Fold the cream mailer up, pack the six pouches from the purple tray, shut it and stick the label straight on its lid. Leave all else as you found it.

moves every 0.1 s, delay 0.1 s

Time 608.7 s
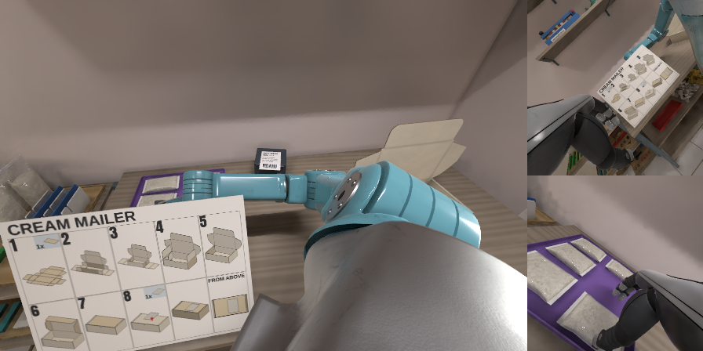C541 R451629362485599501487497599073t515503625i521591626m504591626e535588341 L403566213501599514499514401049t515485624i521421625m504421626e415574137 E438540

R499509498
R499510499m500501500
R499508502
R499506505
R499506506
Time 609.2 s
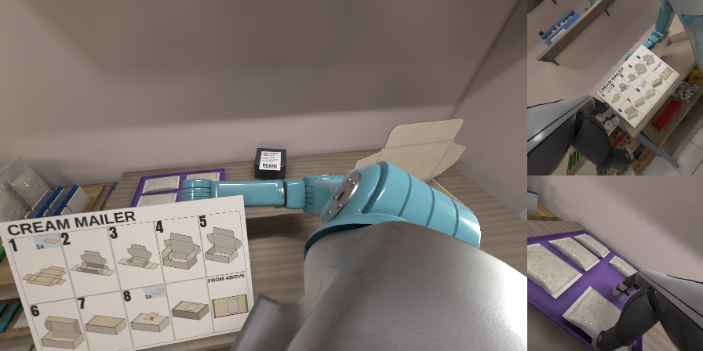C541 R451633361486599501487497599074t515502625i521591626m504592626e535590340 L403566213501599514499514401049t515485624i521421625m504421626e415574137 E438540

R499507505
R499508504
R500507503
R500505501
hold
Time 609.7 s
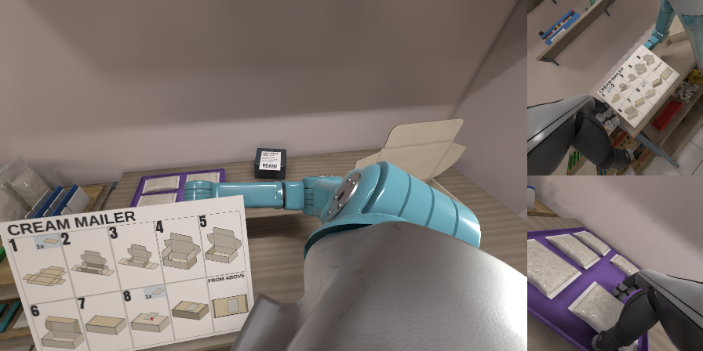C541 R450637364486599501486497599075t515501625i521591626m504592626e535591339 L403566213501599514499514401049t515485624i521421625m504421626e415574137 E438540

R500500500
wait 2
Rt500501500i500499500m500497500
Rt500503500i500497500m500495500
hold
Rt500503500i500497500m500495500
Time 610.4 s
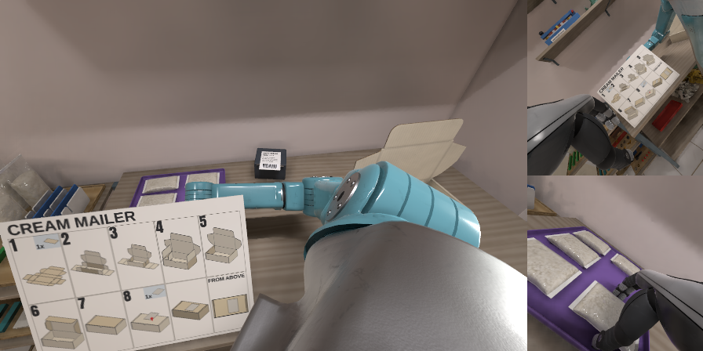C541 R450638364486599501487497599071t515503625i521589626m504588626e535591339 L403566213501599514499514401049t515485624i521421625m504421626e415574137 E438540

Rt500498500i500497500m500495500
Rt500506500m500498499
Rt501523499i500488500m500494499
Rt502539495i500480498m500490498
Rt503540493i499476497m500487498
Rt503540492i499473496m500484497
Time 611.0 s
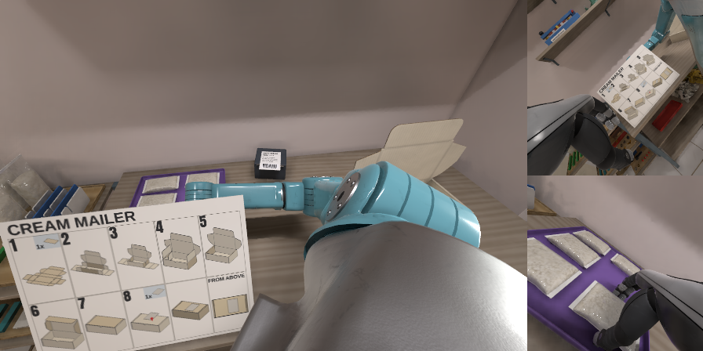C541 R450638364486599501487497599065t515506625i521587626m504586625e535591339 L403566213501599514499514401049t515485624i521421625m504421626e415574137 E438540

Ri499472496
hold
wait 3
R500499500
R500494500
R501487501
